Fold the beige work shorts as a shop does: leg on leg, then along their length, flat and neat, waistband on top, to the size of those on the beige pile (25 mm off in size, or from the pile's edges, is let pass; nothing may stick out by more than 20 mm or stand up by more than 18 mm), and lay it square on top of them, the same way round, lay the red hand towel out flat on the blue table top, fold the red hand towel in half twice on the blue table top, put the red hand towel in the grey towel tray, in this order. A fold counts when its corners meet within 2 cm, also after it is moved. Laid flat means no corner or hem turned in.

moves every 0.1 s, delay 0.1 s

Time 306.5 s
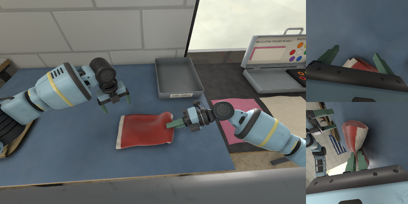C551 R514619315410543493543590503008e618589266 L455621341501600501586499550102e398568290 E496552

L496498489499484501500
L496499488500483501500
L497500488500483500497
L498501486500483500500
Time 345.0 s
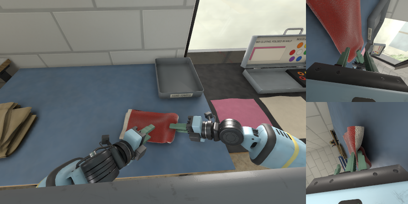C551 R517620316415544530541590485008e627584257 L496611305553550569531413539042e400613242 E496552

L509501486501488499500
L508500487501489500500
L508500489501490500500
L507501490500490499503
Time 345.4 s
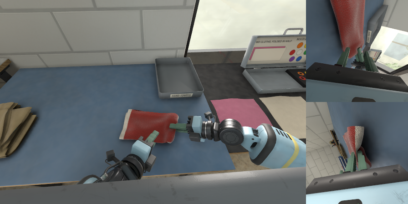C551 R517620316415544530541590485008e627584257 L500611299541548578524412542042e413620232 E496552

L507502491500490499500
L506503492501491500500
L505504493501492500500
L504507494500493500500
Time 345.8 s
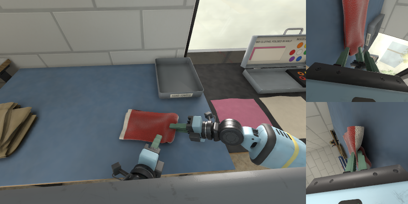C551 R517620316415544530541590485008e627584257 L502612296530547583517412544045e423623225 E496552

L504511496500494499500
L504515497500495500500
L503511498
L501505499
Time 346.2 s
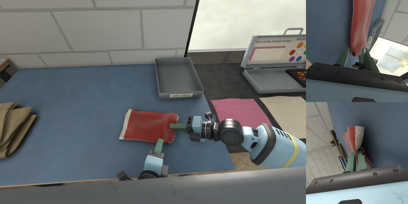C551 R517620316415544530541590485008e627585256 L504617294523547585513412545045e428624219 E496552

hold
hold
L495501500
L490502500500499500500
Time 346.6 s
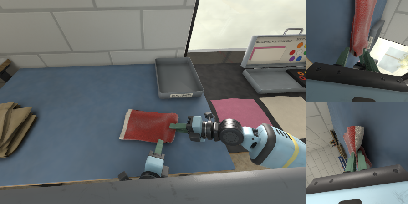C551 R517620316415544530541590485008e627584256 L504617294523547585513412545045e427624219 E496552

L487503501
L485504502500499499500
L485504503
L485505505500499500500
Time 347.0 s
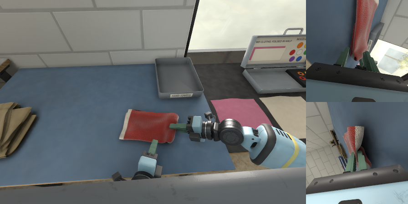C551 R517620316415544530541590485008e627584256 L498619294522547585511412546045e422623218 E496552

L488505506500499500500
L490504507500498500500
L492504508
L495504509
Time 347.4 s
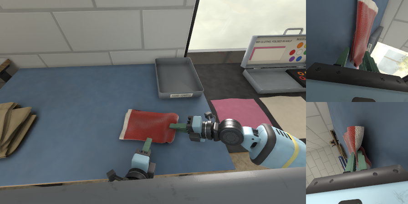C551 R517620316415544530541590485008e627584256 L493621297521547586510412546045e417622218 E496552

L497504510
L499503510
L500503510
L500502509
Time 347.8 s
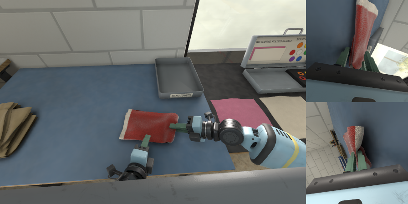C551 R517620316415544530541590485008e627584256 L492622302520547586511412546045e416622221 E496552

L500501505
hold
hold
L500500501
L501500503
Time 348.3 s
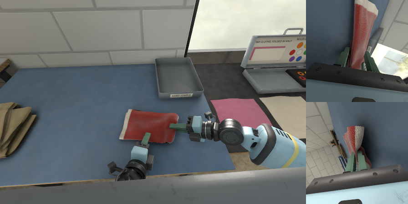C551 R517620316415544530541590485008e627584257 L492623303520547586511412546045e417622222 E496552

L501500504
L501500504500499500500
L501500505
L501500505
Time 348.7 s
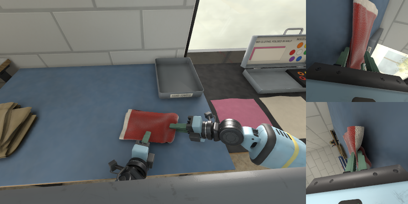C551 R517620316415544530541590485008e627584256 L492623305520547586510412546045e417622223 E496552

L501500504
L501501503
hold
hold
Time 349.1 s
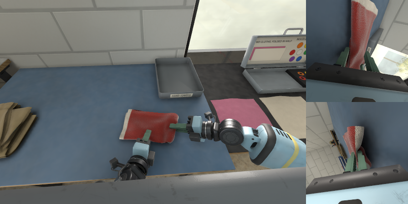C551 R517620316415544530541590485008e627585256 L493623306520547586510412546045e418622224 E496552

hold
L500498500501501500500
L500496501502501500505
L500495501502500500500
L500494500502500500507
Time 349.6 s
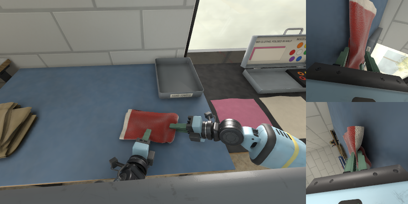C551 R517620316415544530541590485008e627584256 L493622307520545587511411544050e418622224 E496552

L501494500503500499500
L500494501504500499505
L500494501503500499500
L500494501503500499505
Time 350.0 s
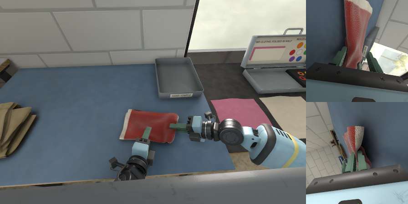C551 R517620316415544530541590485008e627584256 L493619307521541589509409540059e418622224 E496552

L500494501504500499500
L500494501504500499505
L500494500504500499500
L500494500505500499506
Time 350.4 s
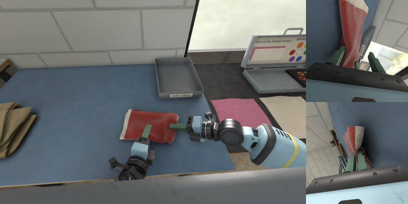C551 R517620316415544530541590485008e627584256 L493616307521536591508407535069e417622223 E496552

L500494501505500499500
L500495501504500499505
L500495501504500499500
L500495500504500499504
